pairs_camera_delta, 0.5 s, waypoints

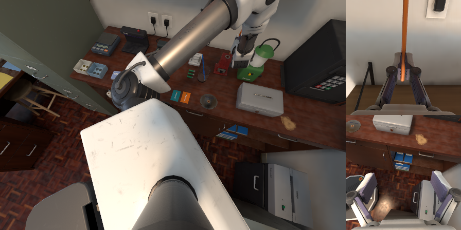R 554 260 311, 11 -49 86, 99 5 -10, 96. L 367 -432 641, 25 -83 50, -97 -24 10, 6. Camera 707, 0 -36 -93

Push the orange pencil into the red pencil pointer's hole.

R: position x=+0 y=+1 z=+0 rotation rx=+0.0 ry=+0.1 rz=+0.0 | L: position x=+0 y=+9 z=+22 rotation rx=+0.0 ry=-0.1 rz=+0.0 grip=-6
